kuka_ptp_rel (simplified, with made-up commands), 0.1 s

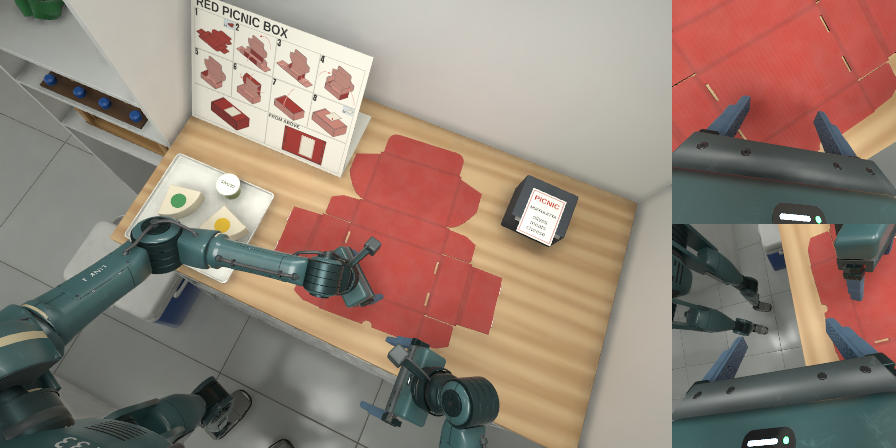R joints 47 32 -37 93 85 -104 -64, 445 -129 143, -23 47 -85, 92 38 -4, 110. L joints 56 17 -68 82 38 -73 42, 569 26 46, 44 -14 -88, -30 -95 0, 90. Torso joints 488. Base. Camera 376 -84 967, 23 25 -94, 73 -68 0

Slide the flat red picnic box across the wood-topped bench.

L: PTP_REL {A1 -0.73, A2 -0.28, A3 -0.29, A4 -0.94, A5 -0.64, A6 1.11, A7 -0.07}
